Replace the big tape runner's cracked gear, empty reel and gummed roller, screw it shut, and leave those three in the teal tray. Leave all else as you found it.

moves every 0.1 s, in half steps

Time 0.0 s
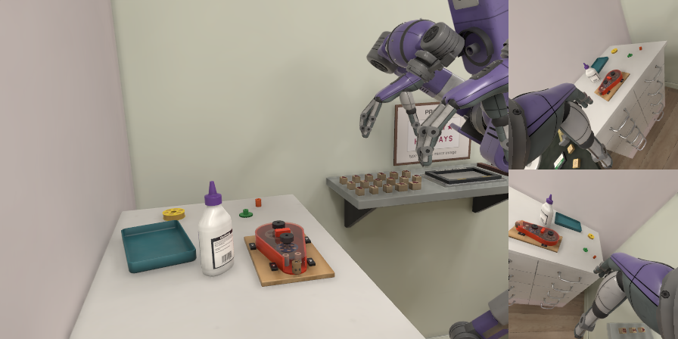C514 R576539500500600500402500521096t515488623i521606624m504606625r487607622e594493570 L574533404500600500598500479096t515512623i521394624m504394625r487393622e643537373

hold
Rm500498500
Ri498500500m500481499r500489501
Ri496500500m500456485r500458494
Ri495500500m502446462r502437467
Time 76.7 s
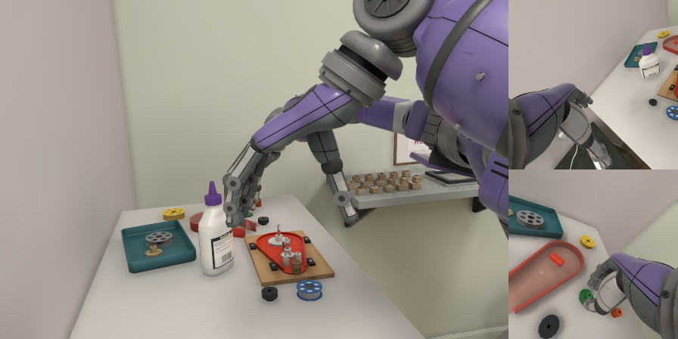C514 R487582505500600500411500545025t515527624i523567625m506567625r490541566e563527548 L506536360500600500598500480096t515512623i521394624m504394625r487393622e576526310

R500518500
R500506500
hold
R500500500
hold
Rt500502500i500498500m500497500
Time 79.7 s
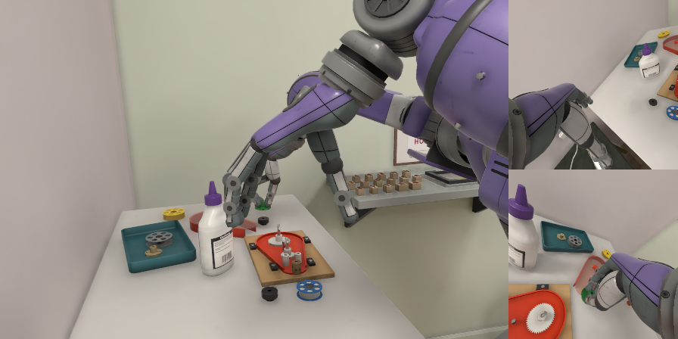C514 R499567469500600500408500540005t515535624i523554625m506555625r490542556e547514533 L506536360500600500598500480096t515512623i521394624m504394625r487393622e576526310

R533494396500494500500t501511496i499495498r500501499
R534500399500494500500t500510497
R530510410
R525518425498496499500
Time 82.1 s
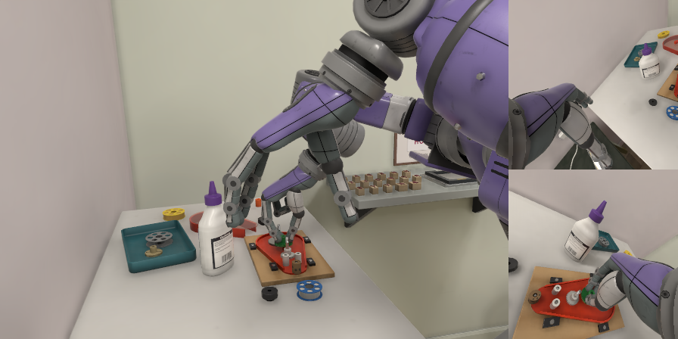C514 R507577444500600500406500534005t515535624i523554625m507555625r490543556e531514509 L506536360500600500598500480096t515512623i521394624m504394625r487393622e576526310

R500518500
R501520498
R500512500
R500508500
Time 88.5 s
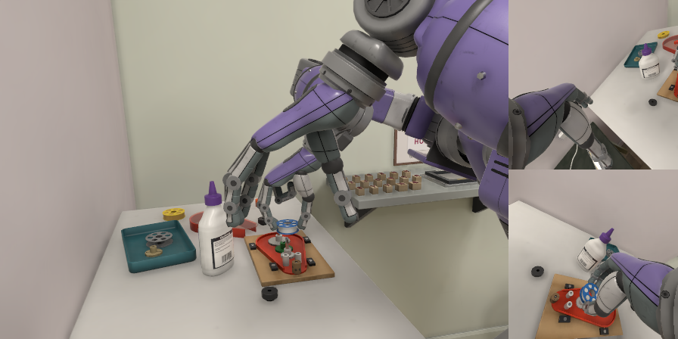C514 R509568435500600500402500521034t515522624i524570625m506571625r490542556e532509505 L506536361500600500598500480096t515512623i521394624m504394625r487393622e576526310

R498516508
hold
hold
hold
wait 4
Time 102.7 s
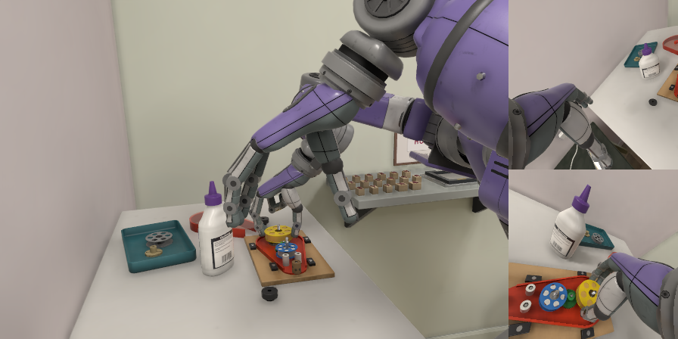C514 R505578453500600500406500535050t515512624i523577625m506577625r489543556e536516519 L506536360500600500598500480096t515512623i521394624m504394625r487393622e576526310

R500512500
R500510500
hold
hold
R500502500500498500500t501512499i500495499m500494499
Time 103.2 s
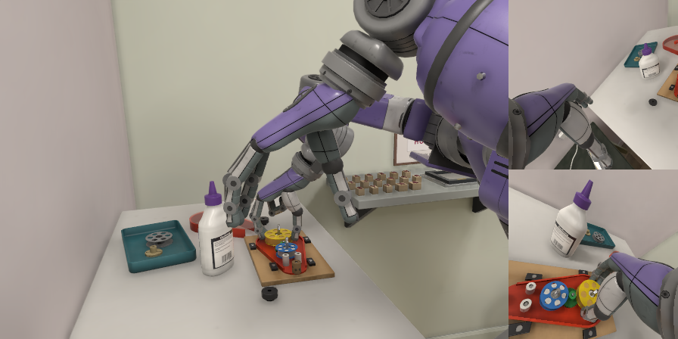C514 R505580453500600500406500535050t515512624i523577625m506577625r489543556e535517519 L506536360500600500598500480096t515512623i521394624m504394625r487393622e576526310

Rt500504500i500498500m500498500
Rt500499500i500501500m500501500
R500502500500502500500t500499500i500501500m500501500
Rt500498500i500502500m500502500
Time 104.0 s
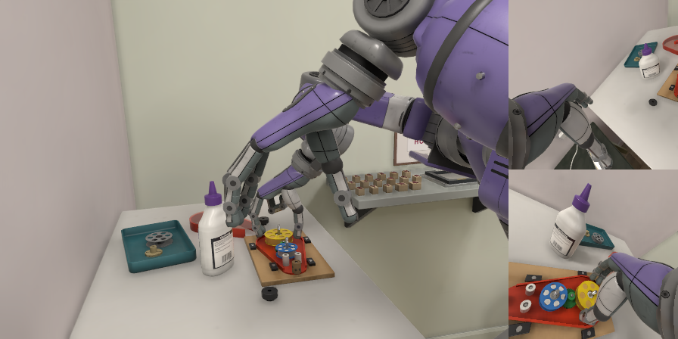C514 R505578453500600500406500535063t515506624i524585625m506585626r489542558e536515518 L506536360500600500598500480096t515512623i521394624m504394625r487393622e576526310

R500468500r501498506e506488505
R500472500t500501500r500499505e505488503
R500482500
R500490500r500500502
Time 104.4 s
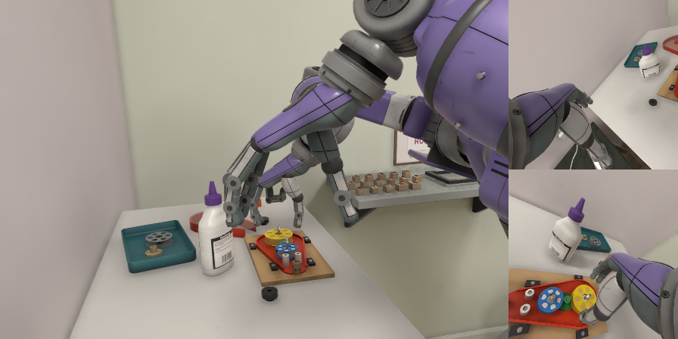C514 R505573453500600500406500535065t515506624i524586625m506586625r490540564e537512519 L506536360500600500598500480096t515512623i521394624m504394625r487393622e576525310

hold
hold
hold
R502500481500488500500t500506500i500495500m500494500
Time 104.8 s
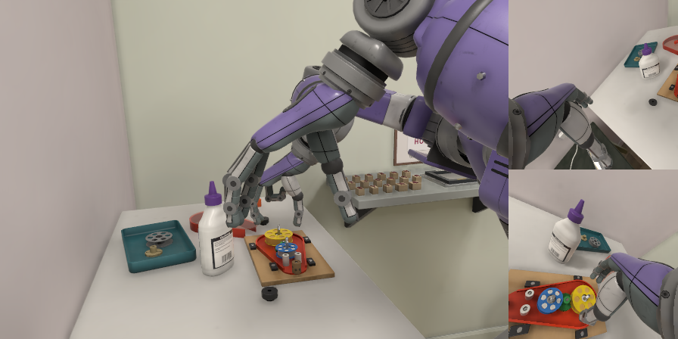C514 R505572453500600500406500534064t515507624i524586625m506586625r490540566e537512519 L506536360500600500598500480096t515512623i521394624m504394625r487393622e576526310

R506500461500478500500t500511500i500489500m500489500
R510500443500472500500t500512500i500488500m500488500
R514500435500472500500t500511500i500488500m500488500
R514498434500470500500t500510500i500494500m500495500
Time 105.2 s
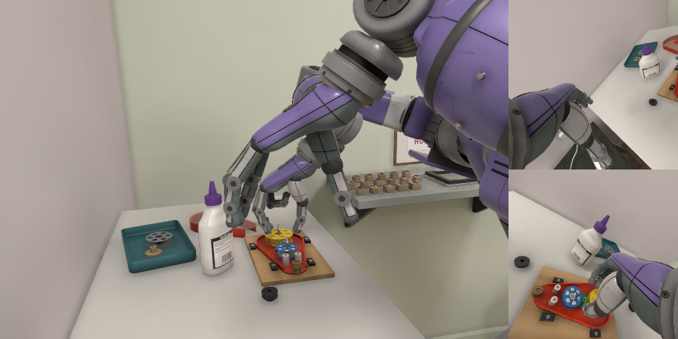C514 R507572441500600500401500515036t515521625i524572626m506571626r490540566e534512513 L506536360500600500598500480096t515512623i521394624m504394625r487393622e576525310

R514498431500470500500t500502500i500494500m500495500
R514498431500472500500t500503500i500497500
R514502431500472500500t500502499m500497499
R512510435499472502500t501508498i499496499m500496498r500500498e486500455
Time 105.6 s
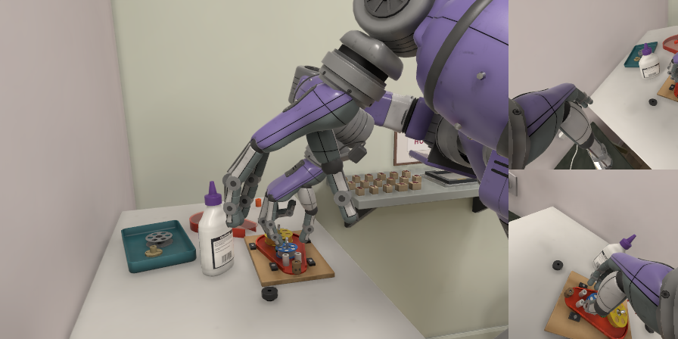C514 R510572427500600501400500495027t515525624i524568625m506567625r490540566e530512504 L506536360500600500598500480096t515512623i521394624m504394625r487393622e576525310

R511518441497474501500t500501500i500499500m500499500r500500501
R506528461498482499500t500504500i500497500m500498500r500500499
R502534483500490500500t499498501i500502500m500502501r500500501
R502530496500496500500
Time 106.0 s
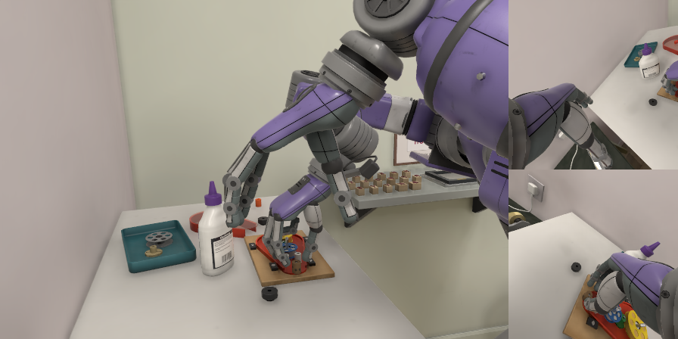C514 R511578420500600501401500483024t515528624i523566625m506567625r490540565e528514498 L506536360500600500598500480096t515512623i521394624m504394625r487393622e576526310

R502520501i500502500
R500510500
Rt500499500
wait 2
Rt500505500i500495500m500495500
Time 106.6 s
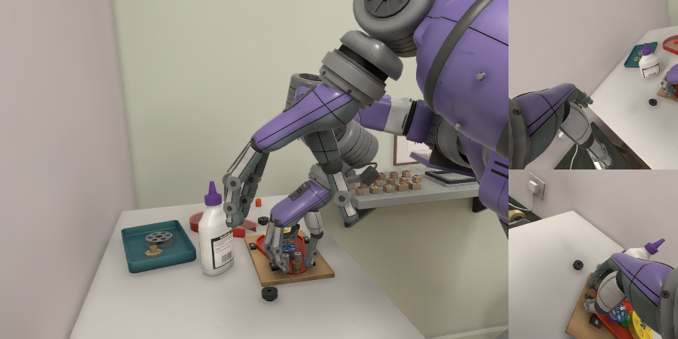C514 R511580420500600500401500483027t515526624i524568625m506568625r490540566e527516498 L506536360500600500598500480096t515512623i521394624m504394625r487393622e576526310

hold
Rt500505500i500495500m500495500
Rt500504500i500495500m500495500
Rt500504500i500495500m500495500
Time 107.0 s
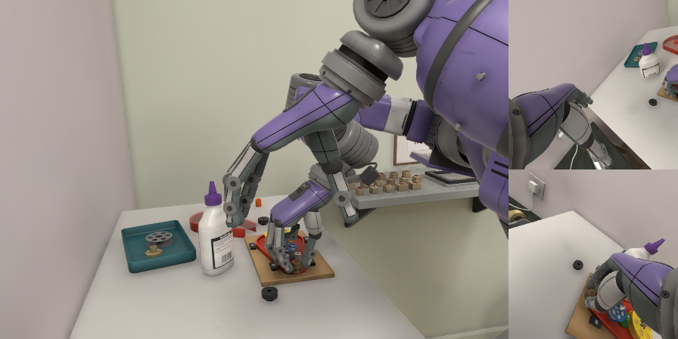C514 R511580420500600500401500483015t515532624i524561625m506561625r490540566e527516498 L506536360500600500598500480096t515512623i521394624m504394625r487393622e576526310

Rt500499500i500495500m500495500
Rt500499500i500495500m500495500
Ri500494500m500494500
Rt500502499i500499499m500499499
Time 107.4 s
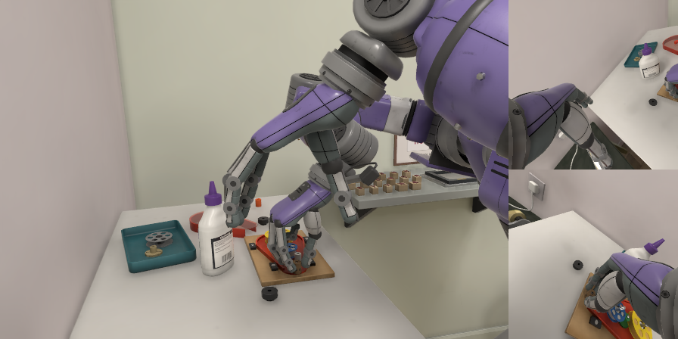C514 R511580420500600500401500483010t515531625i524556626m506556626r490540566e527516498 L506536360500600500598500480096t515512623i521394624m504394625r487393622e576526310

Rt501512497i499497498m500497497r500500499
Rt502520494i498493497m500493496r500500497
Rt502524492i498490496m500490495
Rt502521492i498489496r500500497
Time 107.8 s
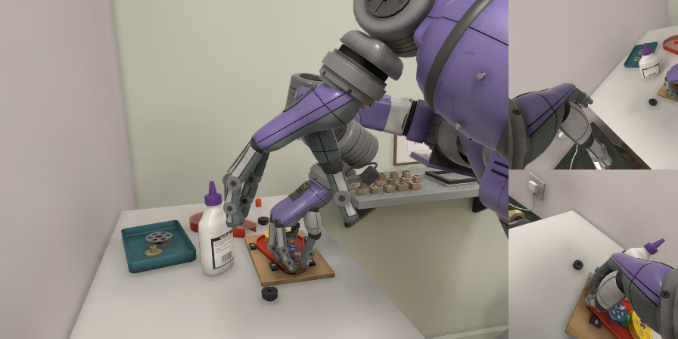C514 R511580420500600500401500483007t515534624i524556625m506556625r490540563e527516498 L506536360500600500598500480096t515512623i521394624m504394625r487393622e576526310

R500498500t502521492i497488495m499488494r500500497
R500494500
R500490500r500500497
R500486500
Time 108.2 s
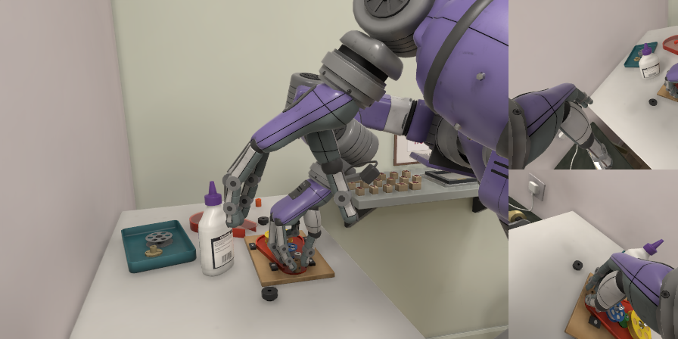C514 R511579420500600500401500483007t515534624i524556625m506556625r490540560e527515498 L506536360500600500598500480096t515512623i521394624m504394625r487393622e576526310

R500482500r500501497
R502472501
R502460501
R495450520m499490495r500501499
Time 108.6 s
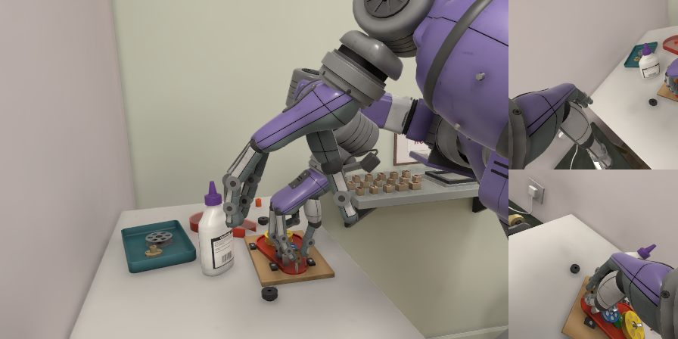C514 R512573420500600500401500483006t517535624i524556625m506555625r490541557e528513499 L506536360500600500598500480096t515512623i521394624m504394625r487393622e576526310

R486444551 L500500500
R471450577500498500500
R453458588t500521492r500501499
R435472588e541506585
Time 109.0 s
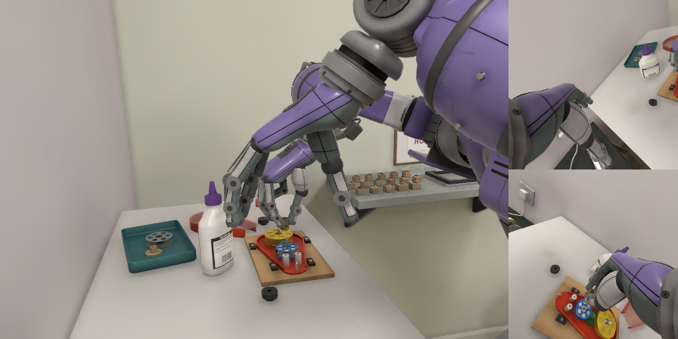C514 R506563434500600500402500482006t517535624i523556625m506555625r490542556e535510514 L506536361500600500598500480096t515512623i521394624m504394625r487393622e576526310

R424480583500498500500e537512569
R419488581e531516555
R415494579
R410498576t499521492
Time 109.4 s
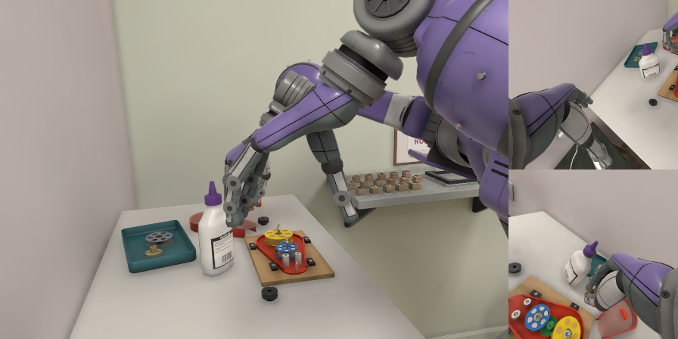C514 R489560450500600500402500481006t517535624i523556625m506555625r490543556e542513526 L506536360500600500598500480096t515512623i521394624m504394625r487393622e576526310

R410504570500498500500
R407508568
R408510562
R405516558
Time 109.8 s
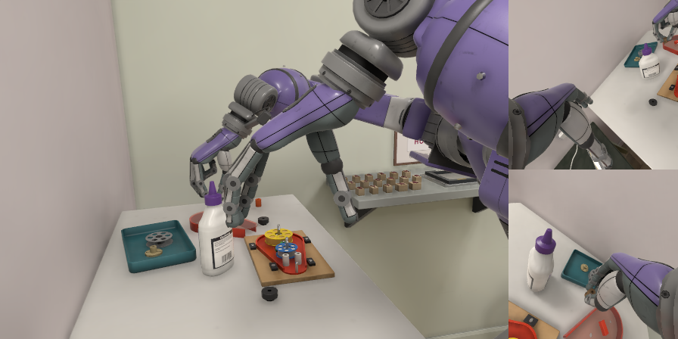C514 R471561465501600500402501480006t516535624i523556625m506555625r490543556e542518528 L506536360500600500598500480096t515512623i521394624m504394625r487393622e576526310

R403522553501498503500
R404528547t498521492m500491496
R401536539e464524456
R409548522e460526445
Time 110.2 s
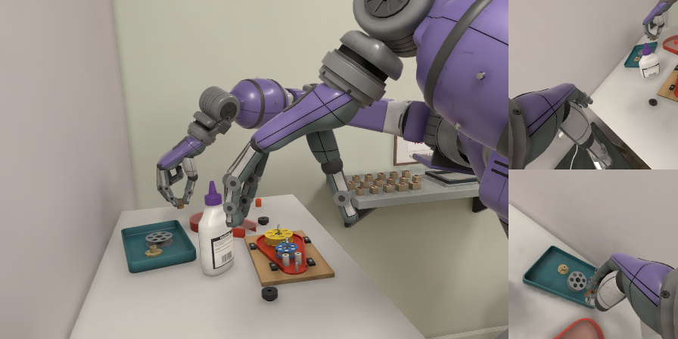C514 R450567475500600500402500479006t515535624i523556625m506555625r490543556e536523522 L506536361500600500598500480096t515512623i521394624m504394625r487393622e576525310

R420560505e459530438
R444562495502498501500
R474552494
R495536496499500502500
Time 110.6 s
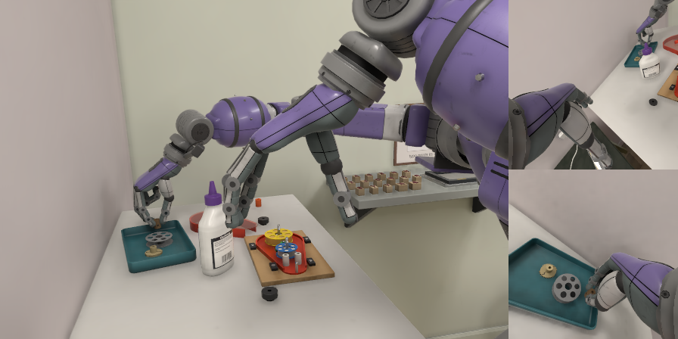C514 R438578476501600501402501479006t515535624i523556625m506555625r490543556e530529513 L506536360500600500598500480096t515512623i521394624m504394625r487393622e576526310

R501526498
R501514498
hold
R501502498
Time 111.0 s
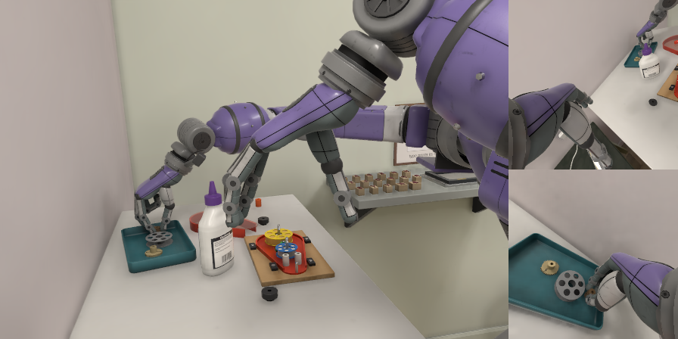C514 R439582475500600500402500479006t515535624i523556625m506555625r490543556e530531513 L506536360500600500598500480096t515512623i521394624m504394625r487393622e576526310

hold
hold
hold
R500502500t499515495i499491497m499492496
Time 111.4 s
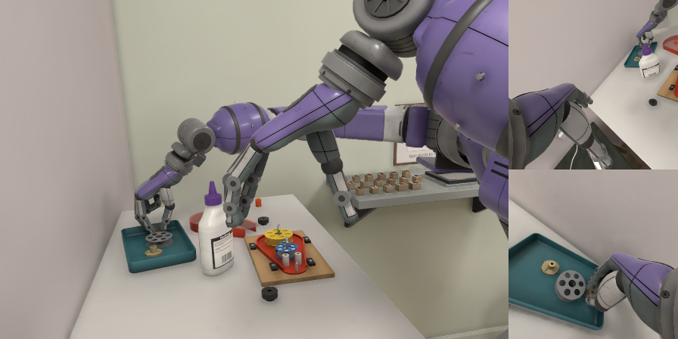C514 R439582475500600500402500479006t515535624i524556625m506555625r490543556e530531513 L506536360500600500598500480096t515512623i521394624m504394625r487393622e576526310

R500504500t500505499i500497499m500497499
R500506500t500499500i500501500m500501500
R500506500t500499500i499502500m500502500
R500506500t500499499i499502500m500502500
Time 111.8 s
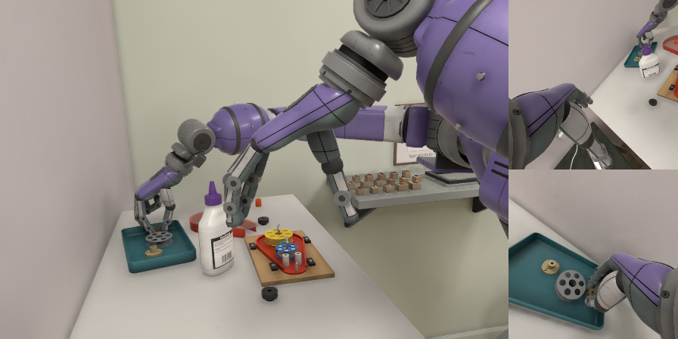C514 R439582475500600500402500479010t515532624i524557625m506557625r490543556e530531513 L506536360500600500598500480096t515512623i521394624m504394625r487393622e576526310

R500502500t500499500i499503500m500503500
R500480500t500495500i500507500m500507500r500499502
R505460503t500492500i500510500m500510500r500499505
R525454521500502500500t500495500i500507500r500499505
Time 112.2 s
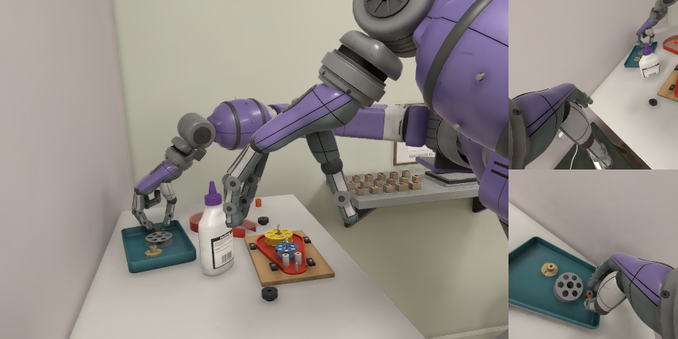C514 R440578476500600500402500479024t515527624i523566625m506566625r490542559e530529514 L506536360500600500598500480096t515512623i521394624m504394625r487393622e576526310

R551464542500504500500r500499506
R570476561500506500500r500499505
R581486566r500499504
R581494566500504500500
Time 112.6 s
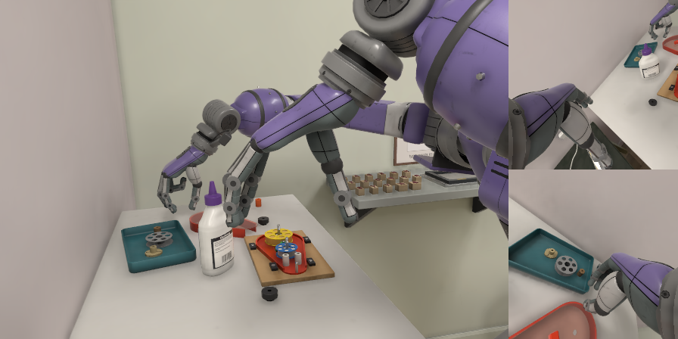C514 R454573488499600500402499482027t515526624i523567625m506568625r490540565e541526529 L506536361500600500598500480096t515512623i521394624m504394625r487393622e576526310

R581498566501506498500r500500501
R583500567499506497500
R585500568499506497500
R583500567500506500500
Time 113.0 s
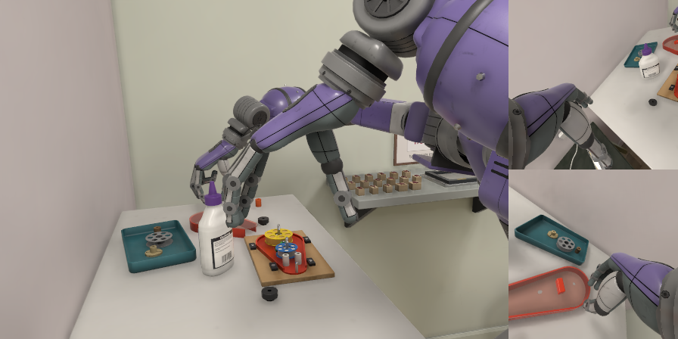C514 R469573500499600500401499486027t515526624i523567625m506568625r490540566e557527544 L506536360500600500598500480096t515512623i521394624m504394625r487393622e576526310

R583500567500506500500
R581500566499504497500
R581500566499504497500
R571498559501506498500
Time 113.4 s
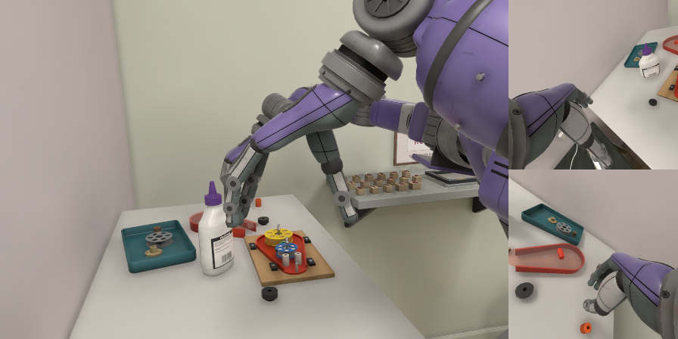C514 R488573515499600500400499490027t515526624i523567625m506568625r490540566e575531554 L506536360500600500598500480096t515512623i521394624m504394625r487393622e576526310

R562498550501506498500
R543498534501506498500
R525500521
R509498509500502500500
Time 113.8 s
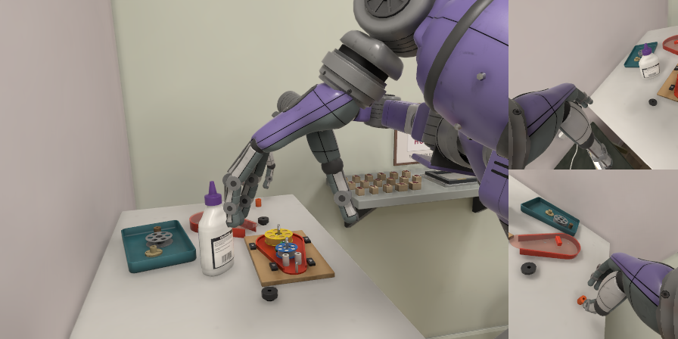C514 R496573522500600500400500494027t515526624i523567625m506568625r490540566e587533557 L506536360500600500598500480096t515512623i521394624m504394625r487393622e576526310

hold
R500500500
hold
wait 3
R497518501
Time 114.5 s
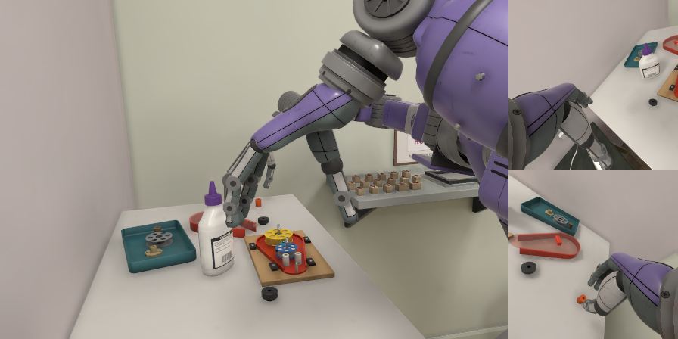C514 R496573522500600500400500494027t515526624i523567625m506568625r490540566e587533557 L506536360500600500598500480096t515512623i521394624m504394625r487393622e576526310

R496536503
R497544501
R499540502
R500528500
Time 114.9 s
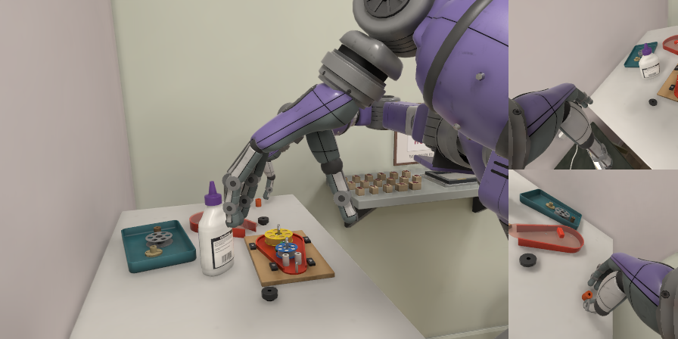C514 R495581522500600500400500494027t515526624i523567625m506568625r490540566e587534557 L506536360500600500598500480096t515512623i521394624m504394625r487393622e576526310

R502518501
R500508500
hold
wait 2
Rt500505500i501495500m500495500
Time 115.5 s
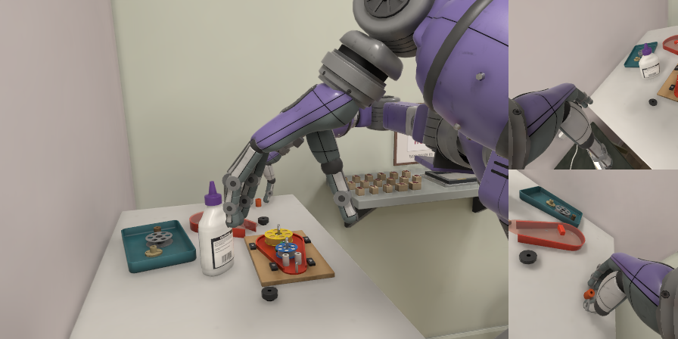C514 R495583522500600500400500494027t515526624i523567625m506568625r490540566e587534557 L506536360500600500598500480096t515512623i521394624m504394625r487393622e576526310

hold
Ri500495500m500495500
Rt500504500i500495500m500495500
Ri500495500m500495500
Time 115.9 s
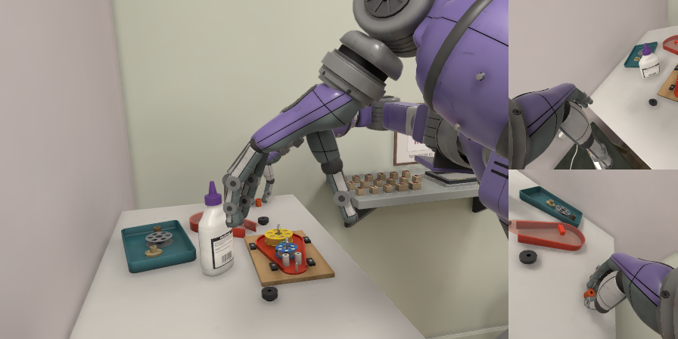C514 R495583522500600500400500494016t515531624i524561625m506562626r490540566e587534557 L506536360500600500598500480096t515512623i521394624m504394625r487393622e576526310

Rt500504500i500495500m500495500
Rt500504500i500495500m500495500
Rt500499500i500499500m500495500
Rm500494500
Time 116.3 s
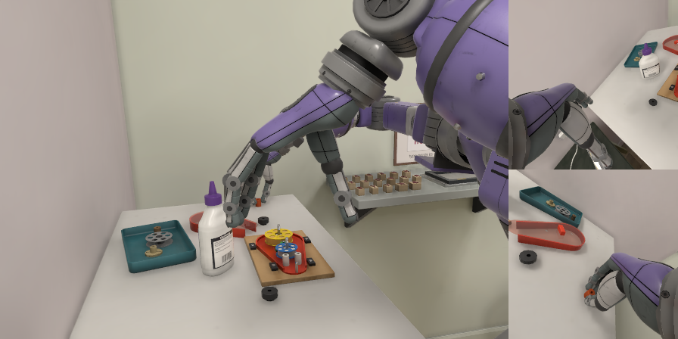C514 R495583522500600500400500494009t515533625i524557626m506556626r490540566e587534557 L506536360500600500598500480096t515512623i521394624m504394625r487393622e576526310

Rt500506499i499496499m500499499
Rt501512497i499494498m500499498r500500498
Rt500508498i499496499m500501499r500500497
R502492496t500507498m500498499r500500497
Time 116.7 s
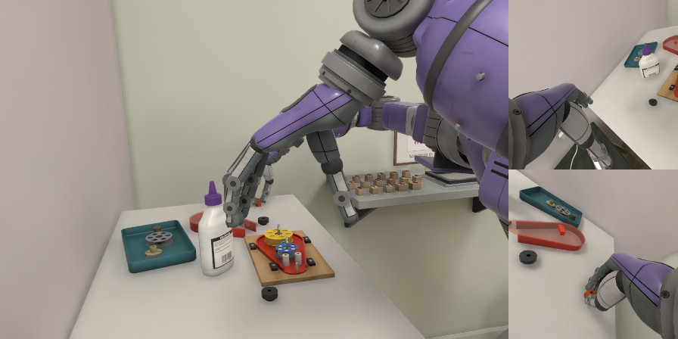C514 R495583522500600500400500494007t515534624i524556626m506556626r490540564e587534557 L506536360500600500598500480096t515512623i521394624m504394625r487393622e576526310

R503476490t501508498i499495498m500496498r500500497
R505464467r500500497
R510460434500498500500r500500497e476482495 Le502500501
R514464407t501509497r500501497
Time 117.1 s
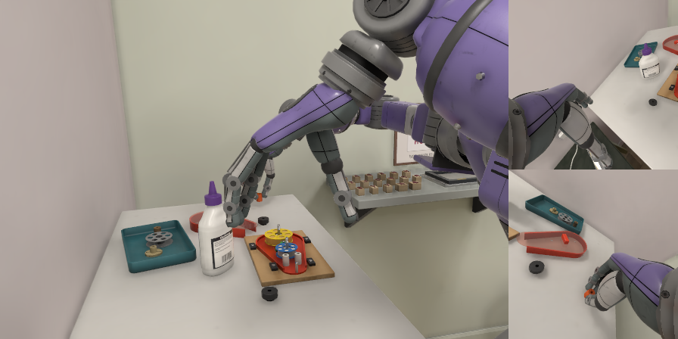C514 R497577515500600500400500494007t515534624i525556625m506556625r490541560e585533557 L506536361500600500598500480096t515512623i521394624m504394625r487393622e576526310

R516468394500496500500t501510497i498495498r500501497
R516478394t501511497i498494498m500496498
R517480388498496499500t501511497i498493498m500495498r500501498
R517484388e428472469
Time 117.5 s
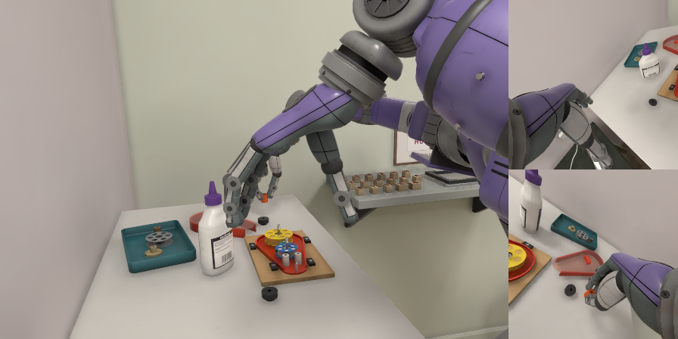C514 R500571493499600500400500491007t515535624i524557626m507556625r490542557e574529553 L506536361500600500598500480096t515512623i521394624m504394625r487393622e576526310

R517486388500496500500r500501499e422466460
R517486388e417464451
R518490389499496497500e418466445
R518492391498496499500
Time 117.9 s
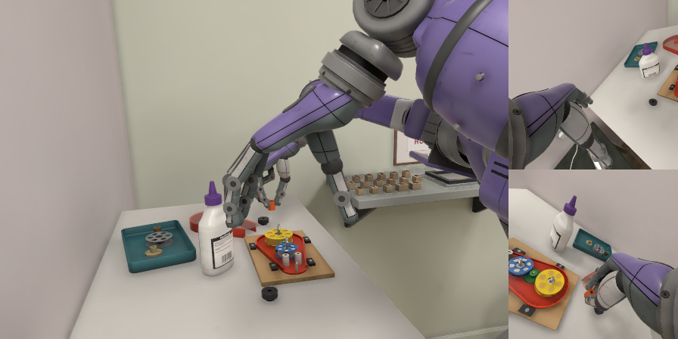C514 R503568471500600500401500489007t515534624i524556626m507555625r490543556e557522544 L506536360500600500598500480096t515512623i521394624m504394625r487393622e576526310

R517494388
R517496388500496500500
R517498388
R518502391e434476403
